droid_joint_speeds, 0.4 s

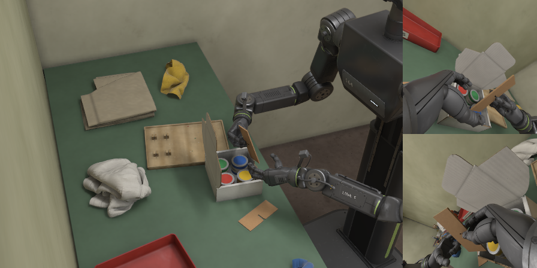R joints -10 15 8 102 100 -59 21, 435 -151 163, 1 99 11, 97 2 -24, 0, tips 13 35 104, 20 46 105, 6 46 105, -9 35 47, -18 35 43. L joints 33 38 -73 109 5 -14 132, 431 -58 153, -10 -98 -20, -97 5 22, 65, tips 12 -1 105, 20 -78 106, 5 -78 106, -8 -34 55, -18 -33 50. Torso joints 802. Base. Camera 1160 945 1371, -34 -66 -67, -89 46 0

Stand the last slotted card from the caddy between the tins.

[0.22, 0.17, -0.10, -0.11, -0.08, -0.23, -0.45, 1.00, 0.000, 0.000, 0.000, 0.000, 0.000, 0.000, 0.000, 0.000, 0.000, 0.000, 0.000, 0.000, 0.000, 0.000, 0.000, 0.75, 0.11, -0.70, -0.16, 0.16, 0.33, -0.24, 0.19, 0.000, 0.000, 0.000, 0.000, 0.000, 0.000, 0.000, 0.000, 0.000, 0.000, 0.000, 0.000, 0.000, 0.000, 0.000, 0.000, 0.000, 0.000, 0.000]
